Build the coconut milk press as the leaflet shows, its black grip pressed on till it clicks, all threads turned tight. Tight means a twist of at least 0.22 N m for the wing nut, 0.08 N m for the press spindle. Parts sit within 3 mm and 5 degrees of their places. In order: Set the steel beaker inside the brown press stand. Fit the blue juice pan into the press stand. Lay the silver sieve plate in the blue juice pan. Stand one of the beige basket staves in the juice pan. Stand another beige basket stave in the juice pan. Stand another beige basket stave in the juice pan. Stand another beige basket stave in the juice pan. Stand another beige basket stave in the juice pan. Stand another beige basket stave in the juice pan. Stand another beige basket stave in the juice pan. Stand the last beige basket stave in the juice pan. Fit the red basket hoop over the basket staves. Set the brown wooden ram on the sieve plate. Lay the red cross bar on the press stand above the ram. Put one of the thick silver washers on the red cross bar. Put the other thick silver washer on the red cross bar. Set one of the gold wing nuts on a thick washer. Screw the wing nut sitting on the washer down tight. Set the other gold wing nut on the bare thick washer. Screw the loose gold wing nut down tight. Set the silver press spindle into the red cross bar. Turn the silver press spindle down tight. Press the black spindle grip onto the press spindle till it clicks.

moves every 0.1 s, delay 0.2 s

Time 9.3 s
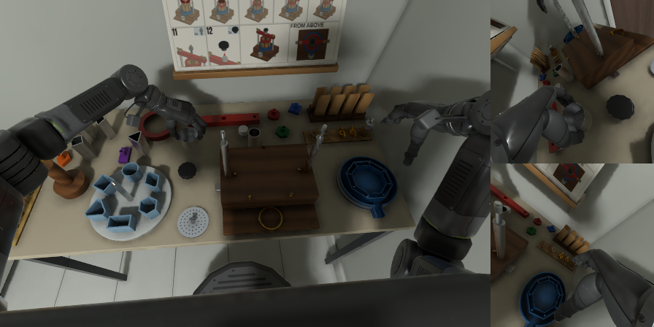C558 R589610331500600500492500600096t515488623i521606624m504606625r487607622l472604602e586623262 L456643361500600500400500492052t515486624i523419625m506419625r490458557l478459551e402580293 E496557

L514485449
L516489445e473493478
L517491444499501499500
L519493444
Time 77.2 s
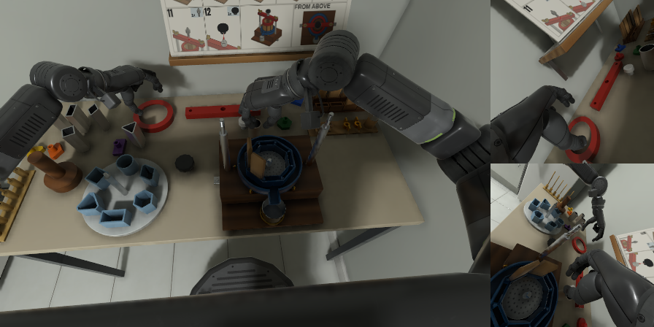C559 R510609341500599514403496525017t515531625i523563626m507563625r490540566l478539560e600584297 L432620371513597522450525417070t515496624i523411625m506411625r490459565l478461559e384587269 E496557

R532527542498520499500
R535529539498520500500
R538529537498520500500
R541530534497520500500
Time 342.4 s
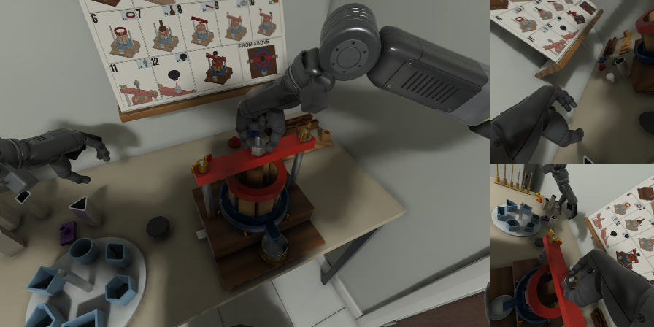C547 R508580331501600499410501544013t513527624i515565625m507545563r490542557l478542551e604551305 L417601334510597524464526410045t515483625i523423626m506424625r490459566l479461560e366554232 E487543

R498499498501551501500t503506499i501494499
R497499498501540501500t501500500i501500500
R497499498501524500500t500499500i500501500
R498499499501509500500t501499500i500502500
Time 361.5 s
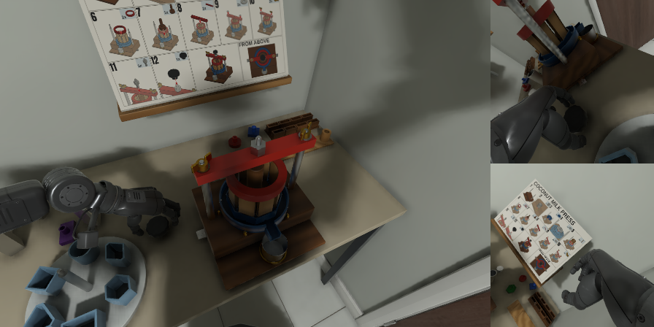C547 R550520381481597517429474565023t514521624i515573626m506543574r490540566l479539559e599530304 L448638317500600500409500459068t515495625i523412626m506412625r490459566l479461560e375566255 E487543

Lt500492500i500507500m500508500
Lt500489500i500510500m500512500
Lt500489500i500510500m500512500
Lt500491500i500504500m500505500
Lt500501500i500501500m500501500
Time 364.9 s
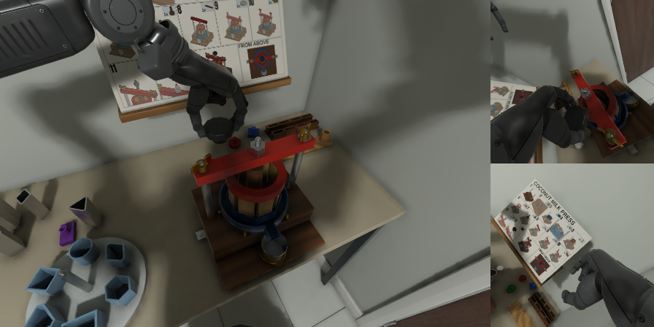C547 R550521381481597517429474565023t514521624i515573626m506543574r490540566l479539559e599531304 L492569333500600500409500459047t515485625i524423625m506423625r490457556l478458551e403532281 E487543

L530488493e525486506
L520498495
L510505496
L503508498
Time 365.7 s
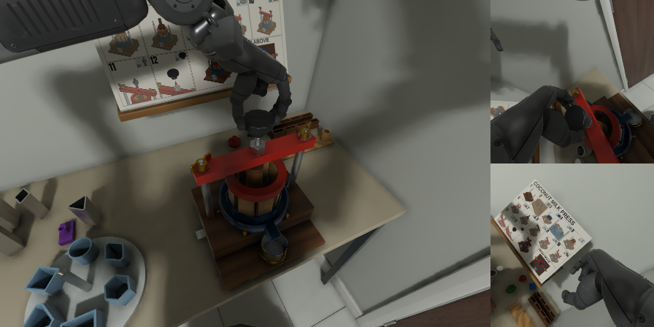C547 R550520381481597517429474565023t514521624i515573626m506543574r490540566l479539559e598530304 L507564330499600500409499459047t515485625i524423625m506423625r490457556l478458551e416525285 E487543

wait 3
L499498498
hold
hold
L499500499
L499501499
L499503498501500500500
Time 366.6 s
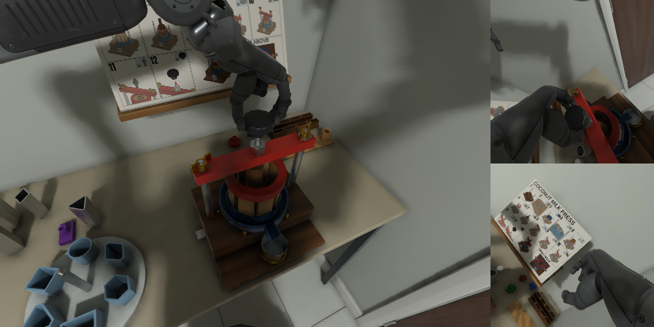C547 R550520381481597517429474565023t514521624i515573626m506543574r490540566l479539559e598530304 L507564330500600500409499459047t515485625i524423625m506423625r490457556l478458551e416525285 E487543

L499504498
L499504498
L499504499
L499504499
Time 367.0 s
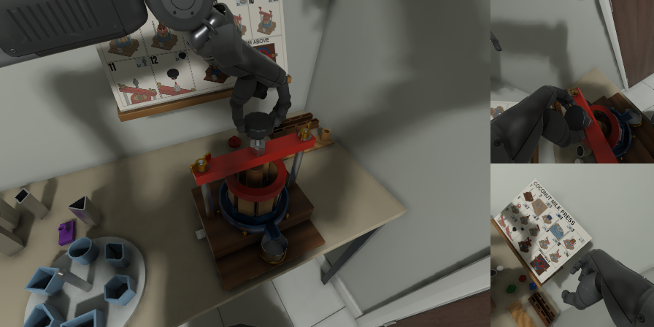C547 R550520381481597517429474565023t514521624i515573626m506543574r490540566l479539559e598530304 L507566329499600500409500459047t515485625i524423625m506423625r490457556l478458551e416525285 E487543

L499504499
L499504499
L499505499
L498506499
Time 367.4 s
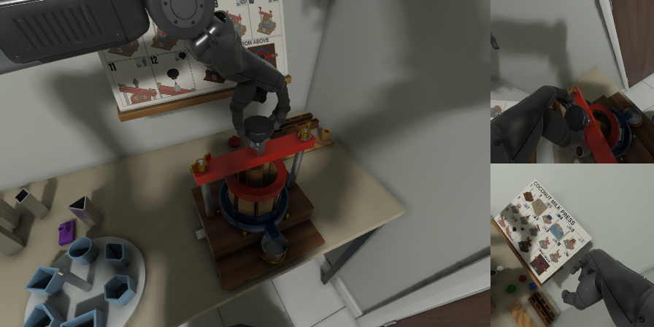C547 R550520381481597517429474565023t514521624i515573626m506543574r490540566l479539559e598530304 L507567330500600501409500459047t516485625i524423625m506423625r490457556l478458551e415526286 E487543

L498504499
L498503498
hold
hold
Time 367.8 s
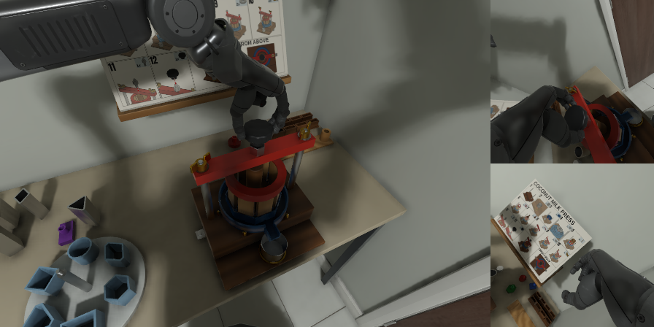C547 R550520381481597517429474565023t514521624i515573626m506543574r490540566l479539559e598530304 L507570330500600500409500459047t516485625i524423625m506423626r490457556l478458551e415527286 E487543

L498499499
hold
Lt501470493i497517497m500517495
L498501499t501469492
L498503499
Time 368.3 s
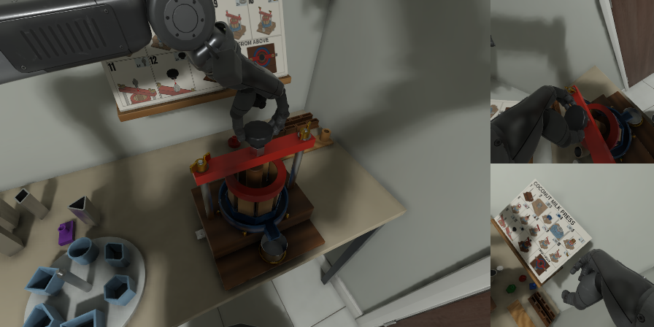C547 R550520381481597517429474565023t514521624i515573626m506543574r490540566l479539559e598530304 L507570330500600501409500459047t516485625i524423625m506423626r490457556l478458551e415528286 E487543

L498505499
L498507499t501468491i498518496m500518494
L498509499t501468492
L498511499
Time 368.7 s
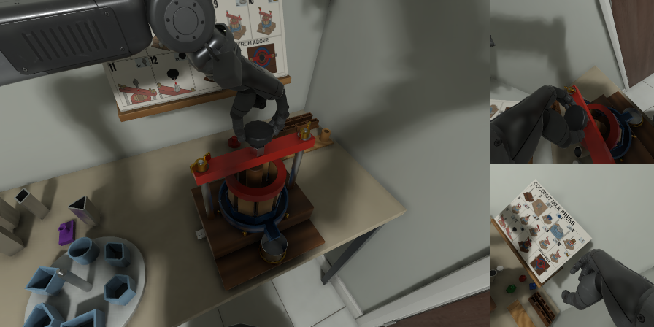C547 R550520381481597518429474565023t514521624i515573626m506543574r490540566l479539559e598530304 L507571330500600501409500459048t515485624i523422625m506423625r490457556l478458551e415528286 E487543

L497513499t502466491
L497515499
L499499500500500500500t503464490i499519496m499518495
L498499499t503463490m499519495
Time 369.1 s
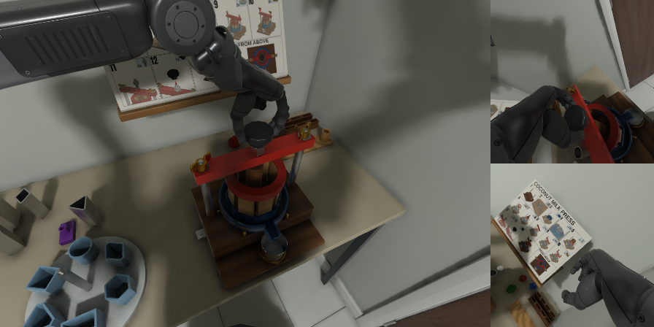C547 R550520381481597517429474565023t514521624i515573626m506543574r490540566l479539559e598530305 L508571330501600501409501459047t515485624i523423625m507423625r490457556l478458551e415529287 E487543

Li498520496
L498500499500500500500
hold
hold
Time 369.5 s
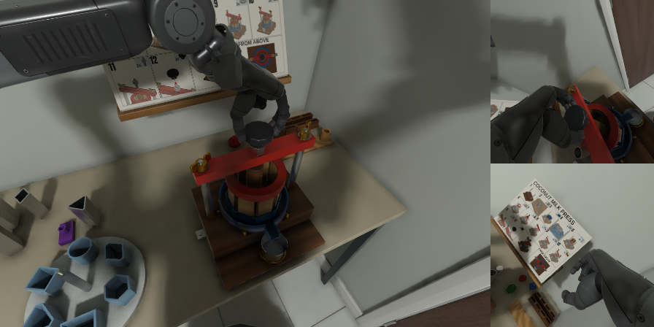C547 R550521381481597517429474565023t514521624i515573626m506543574r490540566l479539559e598530304 L508571330500600501409501459047t516485624i525423625m506423625r490457556l478458551e415529286 E487543

hold
L497499499500500501500t502467492i498518497m499517495r500499500
L497497499t502468492i498517497
L497495499t502470493m500516495
L497494499500500500500t502471494i498516497
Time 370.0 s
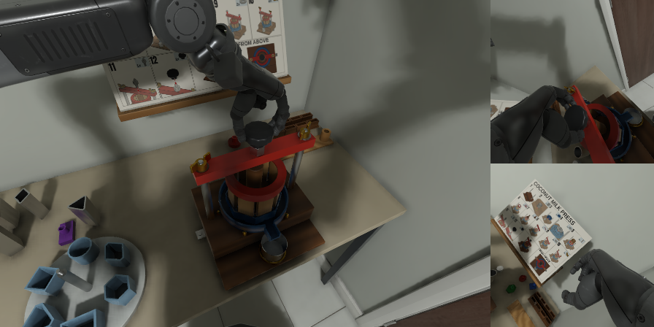C547 R550520381481597517429474565023t514521624i515573626m506543574r490540566l479539559e598530304 L508571330500600501409500459047t516485624i525423625m506423625r490457556l478458551e415528286 E487543

L497492499t501472494m500515496
L498499498t501474494
hold
hold
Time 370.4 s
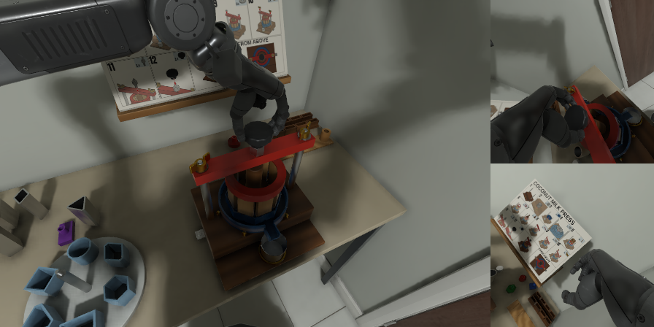C547 R550520381481597517429474565023t514521624i515573626m506543574r490540566l479539559e598530304 L507570329499600500409499459047t516485625i525422626m506423626r490457556l478458551e415528286 E487543

hold
L498498499
hold
Lt501483497i498510498m500510497
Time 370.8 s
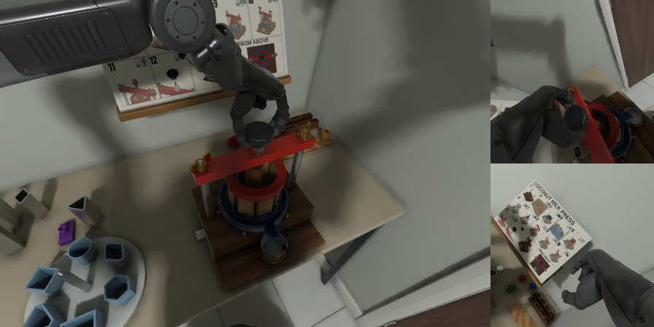C547 R550520381481597517429474565023t514521624i515573626m506543574r490540566l479539559e598530304 L507571329500600501409500459048t516485624i525423626m506423626r490457556l478458551e415528286 E487543

Lt500496500i500502500m500503500
Lt500501500i500499500m500499500
Lt500501500i500499500m500499500
L498499499t500502500i500499500m500499500
Lt500503500i500498500m500498500
Lt500507500i500494500m500494500r500501502l500501501
Lt500507499i499491499m500490499r500502505l501503503
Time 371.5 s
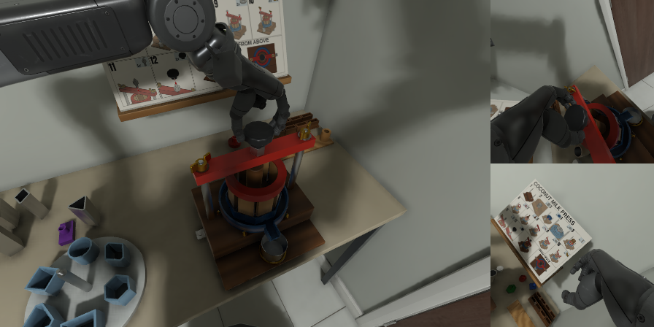C547 R550520381481597517429474565023t514521624i515573626m506543574r490540566l479539559e598530304 L507570330499600501409500459053t516487625i525419626m506420626r490457556l478458551e415528286 E487543

Lt499505500i499494500m500494500r500501504l501502505
Li499498500m500498500r500503504
Lm500501500r500502504l500500502
Li500501500l500499503
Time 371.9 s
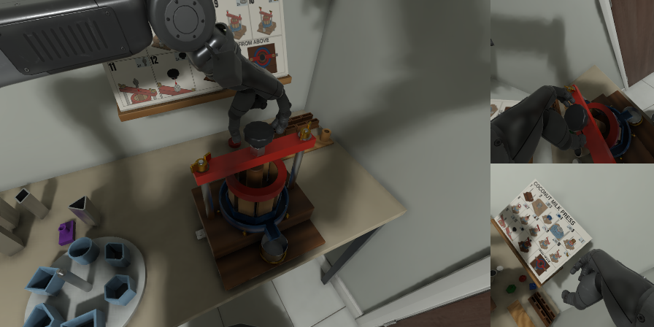C547 R550520381481597517429474565023t514521624i515573626m506543574r490540566l479539559e598530304 L507571330499600500409500459068t515494624i524411625m506411626r490458560l479461555e415529286 E487543

Li500501500
Lt500499500r500500502l500500503
hold
hold
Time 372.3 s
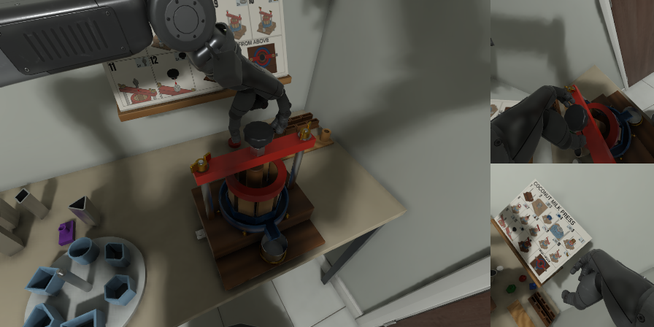C547 R550520381481597517429474565023t514521624i515573626m506543574r490540566l479539559e598530304 L507571330499600500409500459067t515494625i524412626m506412626r490460564l478460558e415528286 E487543

L499493499r500499501
L499484498
L498477496
L495475492
L489477484
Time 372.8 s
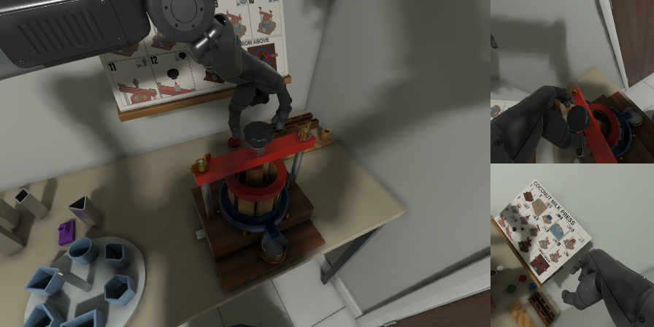C547 R550520381481597517429474565023t514521624i515573626m506543574r490540566l479539559e598530304 L507567330499600501409500459067t515494625i524413626m506412626r490460566l478461559e415528286 E487543

L482480473e480488485
L475485462e470489479
L470486456e464491474
L470489455e466494474
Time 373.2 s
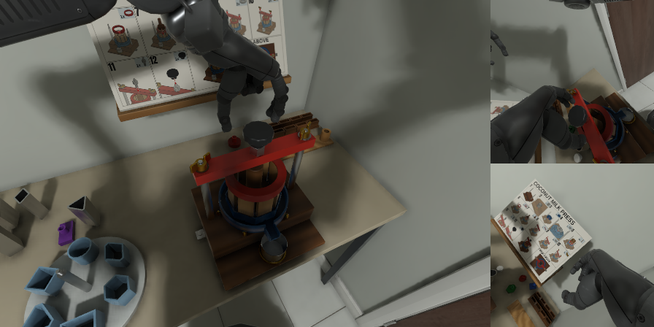C547 R550520381481597517429474565023t514521624i515573626m506543574r490540566l479539559e598530304 L502559322499600501409500459067t515494625i524413626m506412625r490460566l478461559e411523282 E487543

L474491460
L481493470
L487495479
L493497488
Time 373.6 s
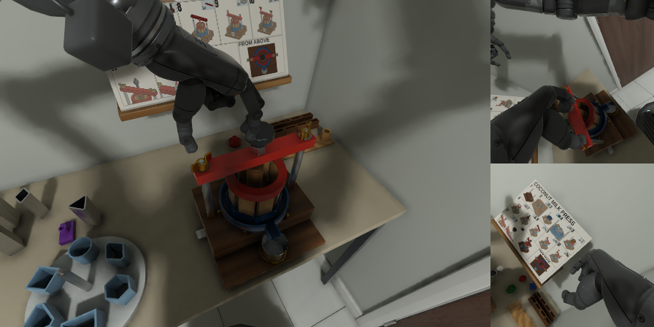C547 R550520381481597518429474565023t514521624i515573626m506543574r490540566l479539559e598530304 L492555307500600501409500459067t515494625i524413626m506412625r490460566l478461559e398521273 E487543

hold
L499499498
hold
hold
